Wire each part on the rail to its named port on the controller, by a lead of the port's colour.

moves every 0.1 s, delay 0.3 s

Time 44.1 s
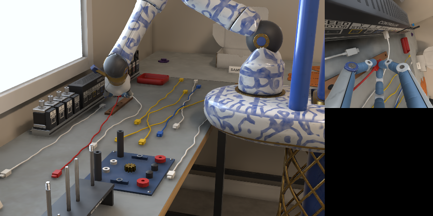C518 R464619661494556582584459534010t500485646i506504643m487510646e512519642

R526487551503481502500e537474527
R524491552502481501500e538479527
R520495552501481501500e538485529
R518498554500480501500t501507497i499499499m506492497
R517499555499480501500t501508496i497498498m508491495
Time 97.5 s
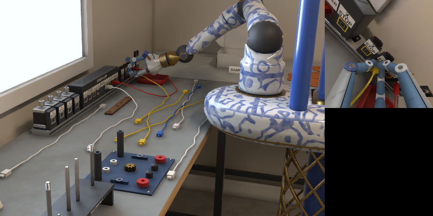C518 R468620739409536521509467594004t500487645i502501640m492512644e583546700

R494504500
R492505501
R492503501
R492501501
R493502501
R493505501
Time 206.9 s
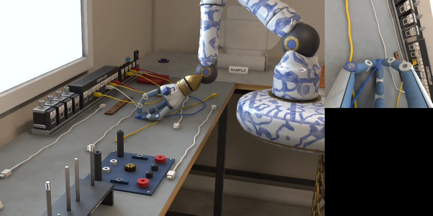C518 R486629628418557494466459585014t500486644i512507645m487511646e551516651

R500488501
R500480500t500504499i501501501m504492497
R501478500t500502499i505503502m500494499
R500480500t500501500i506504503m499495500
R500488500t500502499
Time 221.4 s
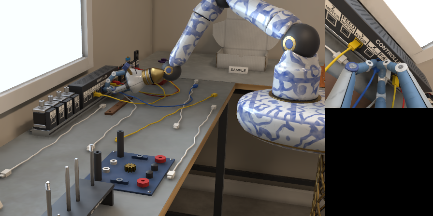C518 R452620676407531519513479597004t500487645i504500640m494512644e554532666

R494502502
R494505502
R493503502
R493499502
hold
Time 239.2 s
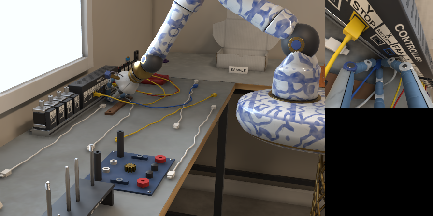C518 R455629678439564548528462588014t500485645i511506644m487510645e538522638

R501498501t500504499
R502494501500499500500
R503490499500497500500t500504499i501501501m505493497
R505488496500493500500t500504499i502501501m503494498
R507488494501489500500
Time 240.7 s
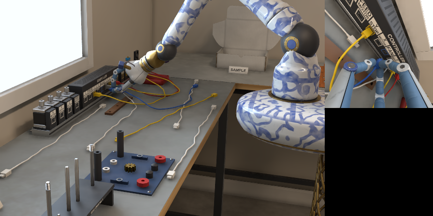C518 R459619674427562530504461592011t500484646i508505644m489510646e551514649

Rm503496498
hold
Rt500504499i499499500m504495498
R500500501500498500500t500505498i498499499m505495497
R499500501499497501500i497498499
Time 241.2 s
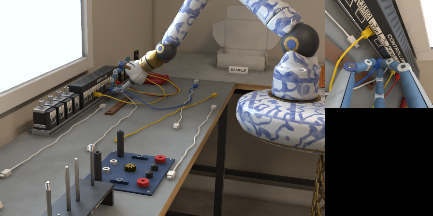C518 R459619674427562530504461592012t500483646i509506644m488510646e551514649

R498501501498495502500t500506498m505494497
R497502501498494503500
R497501501499494503500t500506498i498499499m506493497
R498500500499496502500t500505498i499500500m505494497
hold
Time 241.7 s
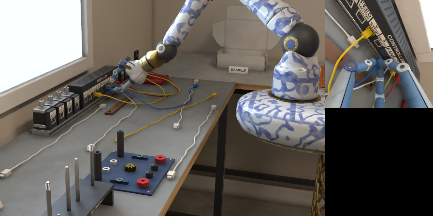C518 R459619674425561526501462592010t500484646i507504643m489510646e553515652

R500500501499499501500
hold
hold
hold
hold
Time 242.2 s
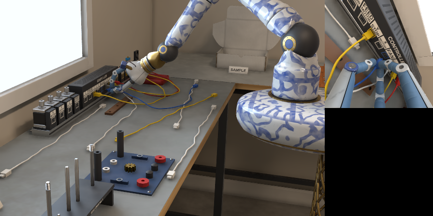C518 R458620674422559521497463593009t500484646i506504643m490510646e556518658

hold
R496499501499501500500
R491499502497502500500
R491499502
R492499502
R495499501
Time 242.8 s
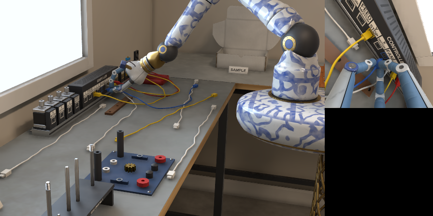C518 R457619675422559520498465594009t500484646i506504643m490510646e556518659

R496499501m504493497
R498500501
R498501501
R498501501
R498500501t500506497i500499499m505492497
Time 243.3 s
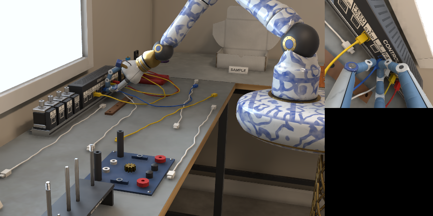C518 R454619676422560520498466594009t500484646i506504643m490510646e555520658

Rt500507496i498498498m507492495
Rt500509496i497498498m508491495
R498500500t500510495i496498497m510490493
Rt500511495i494497497m511489493
Rt500512494i493496495m513488491
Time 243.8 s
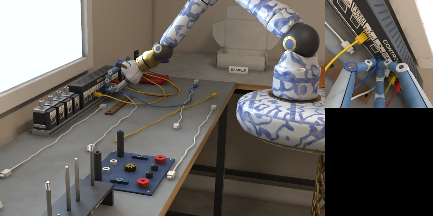C518 R453620676422560520498466594008t500484646i505503642m490510646e555520658

Ri494497496m513488492
hold
hold
R499501501495500501500
R499502502491500502500
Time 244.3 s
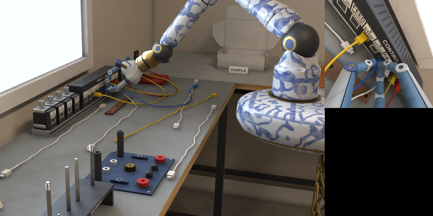C518 R453619676422560520498466594007t500485646i504502641m490510646e554520658

R499501502
R498498500500499501500
R498500499505499499500
R498502500507500498500i496498498m514487490
R498501500503500499500
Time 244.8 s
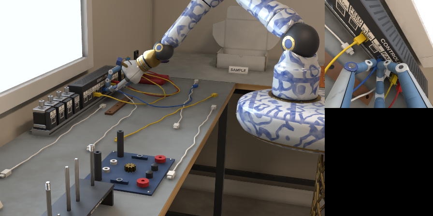C518 R453619676421559516499473596006t500485645i504502641m490510646e558522663

R498500500498500500500
hold
hold
hold
hold
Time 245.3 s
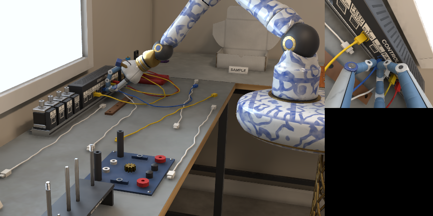C518 R453619676422560518498470595006t500485645i503502641m489510646e556521660

hold
R499501500500500506500t500513493i495498497m516486488
R500502500501500512500i495497497
R500502500502501515500t500514493
R500501499502501515500m516485488
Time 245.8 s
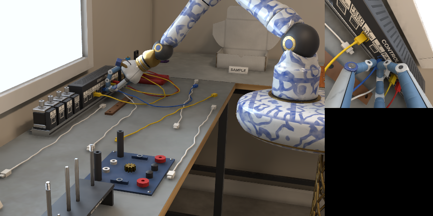C518 R453619676421559518498470595006t500485645i503502641m489510646e556521661

R501501499502500515500
R501501500501500514500
R500503501496500511500
R499504501492500506500t500512495i495497497m514488491
R498500501495500503500t500513493i493496495m515487489
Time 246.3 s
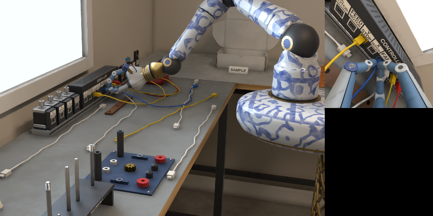C518 R454620676410538520507467594005t500485645i503501641m490510645e560531670

R497496500502499500500
R496499500510499497500
R496503499515500496500
R496500499
R496497501501500500500
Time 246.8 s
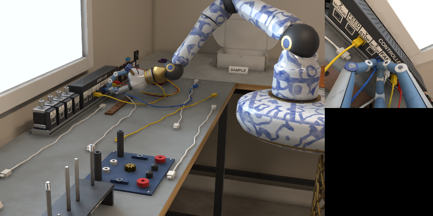C518 R454620676407532519509471595005t500486645i502501640m491510645e563538674

R496499502493500502500
R497504502490500503500
R497502502
R496499501501500500500
R496497500503500499500
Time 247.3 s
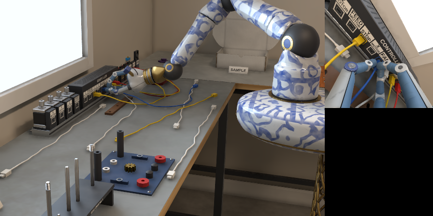C518 R453620676408532521509466594005t500486645i502501640m491510645e560536672

hold
hold
R496503502496500501500
R496505503492500502500
R495502502495500502500
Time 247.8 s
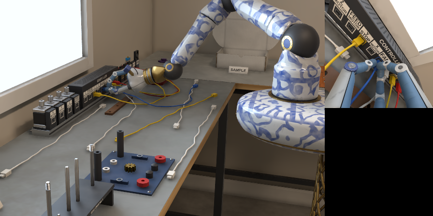C518 R453620676408532520509467594005t500486645i502501640m491510645e561536673

R494497501502500500500
R494498500507500498500
R494502500510500497500
R494505500511500497500
R494504500510500497500
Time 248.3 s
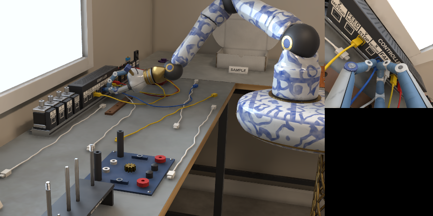C518 R453619676407532519510470595004t500486645i502501640m491510645e563538674

R494499501504500499500
R494496501498500501500
R495497502495500502500
R495500503494500502500
R496501502495500501500
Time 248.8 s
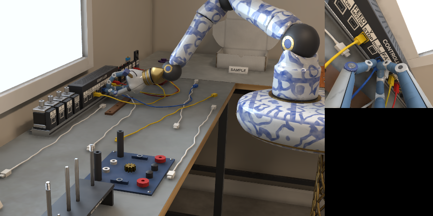C518 R453620676408533523508459591005t500486645i502501640m490510645e558535670

hold
hold
R495504501
R494506501
R494502502
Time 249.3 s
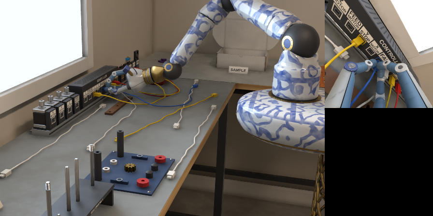C518 R453619676408533521509465593005t500486645i503501640m491511645e560536672

R494498502
R494501502
R494505501
R494502501501499500500
R494498501
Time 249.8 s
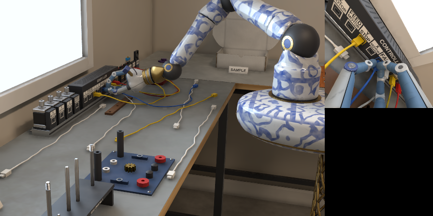C518 R452620676408533521509465593004t500486645i503501640m491511645e560536672

R494498502500500500500
R494500502
hold
hold
hold
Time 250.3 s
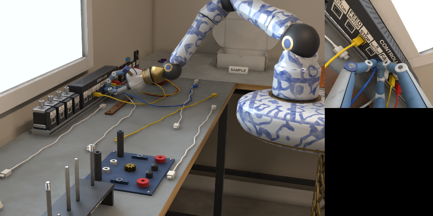C518 R452620676408533521509465593004t500486645i502501640m491510645e560536672

R494504501501500500500
R494505501502500500500
R494502501
R494498501
R494501501
R494504502
R494502502
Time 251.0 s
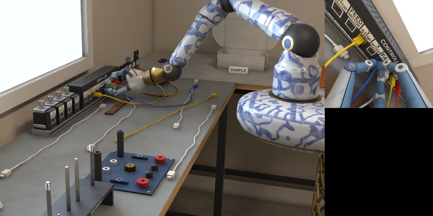C518 R452620676408532522509463593005t500486645i503500640m491511644e559536671

R494498501
hold
R494500501
hold
hold
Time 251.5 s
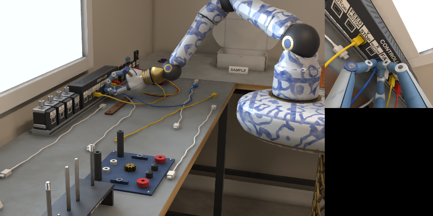C518 R452620676408532522509463593004t500486645i503500640m491511644e560536671

hold
R494504502
R494506502
R494502502
R494499502
R494501502
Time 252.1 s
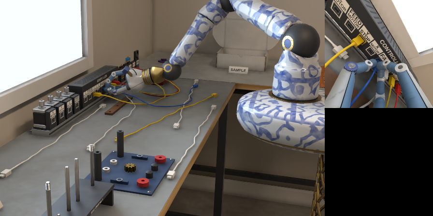C518 R452620676408532522509463593004t500486645i503500640m492511644e559536671

R494505502
R494502502
R494498502
hold
R494500502
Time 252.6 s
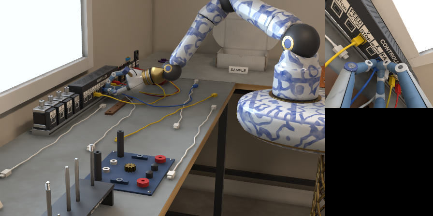C518 R452620676408532522509463593005t500486645i503500640m492511644e559536671

hold
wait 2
R494504502
R494506502499499500500
R493503502
R493499502
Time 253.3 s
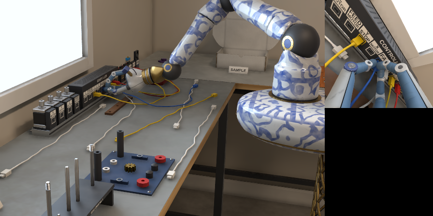C518 R452620676408532522509464593004t500486645i503500640m491510644e559536671

R493501502
R493505502
R493503502
R493499502
R493501502
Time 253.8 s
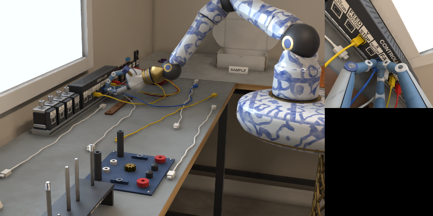C518 R452620676408533521509465593004t500486645i503500640m491511644e560536672

R493505502
R493502502
R493498502
hold
R494500502
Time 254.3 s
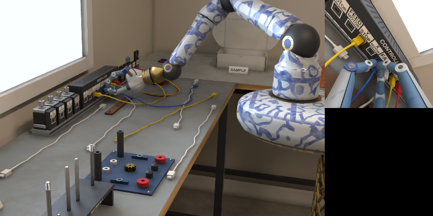C518 R452620676408532521509464593004t500486645i503500640m492511644e560537672

hold
hold
hold
R493504502
R493506502
R493503502
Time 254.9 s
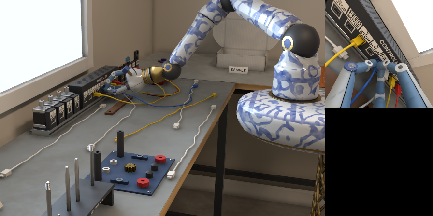C518 R452620676408533521509465593004t500486645i503500640m491510644e560536672

R493499502500500500500
R493501502
R493505502
R493503502
R493499502
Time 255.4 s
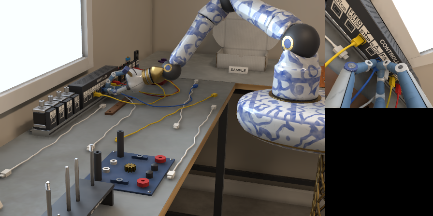C518 R452620676408533521509465593004t500486645i503500640m491510644e560536672

R493501502
R493505502
R493503502
R493498502
hold
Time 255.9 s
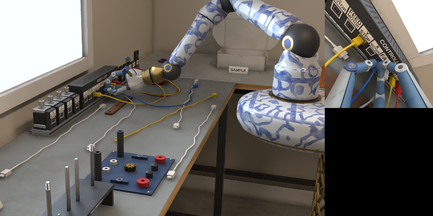C518 R452620676408532521509465593004t500486645i503500640m491510644e560536672

R493500502
hold
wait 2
R493505502
R493507502
R493503502
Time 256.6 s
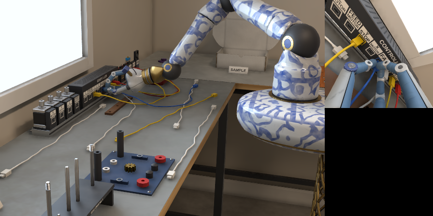C518 R452620676408533521509465593004t500486645i502500640m491510644e560536672

R493498502
R493502502
R493506502
R493503502
R493499502
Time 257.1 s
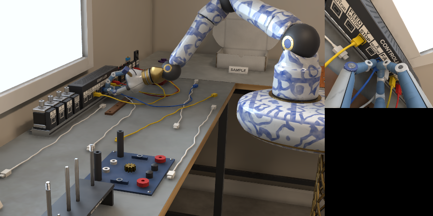C518 R452620676408533521509465593004t500486645i503500640m491510644e559536672

R493502502
R494505502
R494502502
R494498502
hold
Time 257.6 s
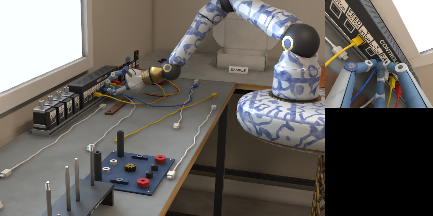C518 R452620676408532521509465593005t500486645i503500640m492510644e559537672

R494500502
hold
hold
hold
R493502502
